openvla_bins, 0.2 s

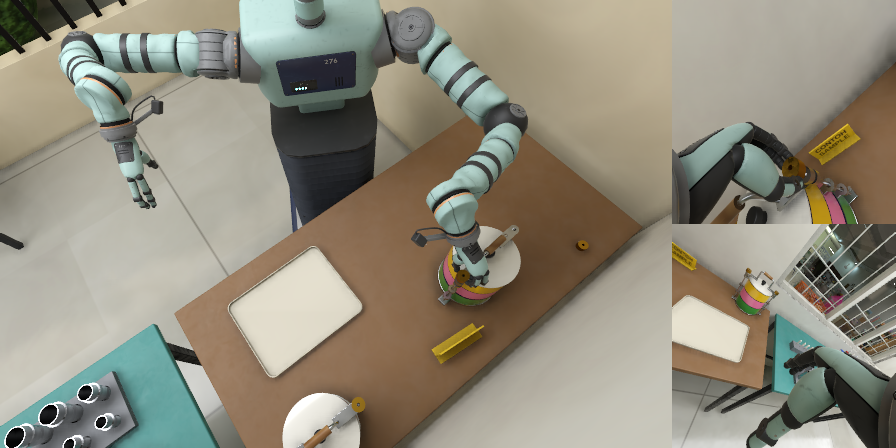R -400 -87 825, 6 43 90, 12 90 -43, 81, tips 13 -10 103, 18 89 104, 3 90 105. L 276 110 814, 6 43 90, -65 -67 36, 20, tips 13 -22 104, 17 -56 105, 3 -54 105. Base. Camera 1020, -6 -42 -90

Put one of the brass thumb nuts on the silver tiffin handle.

128 128 128 128 128 128 255 128 128 128 128 128 128 128 128 128 128 130 131 128 128 128 16 128 128 128 128 128 128 128 128 128 128 128 128
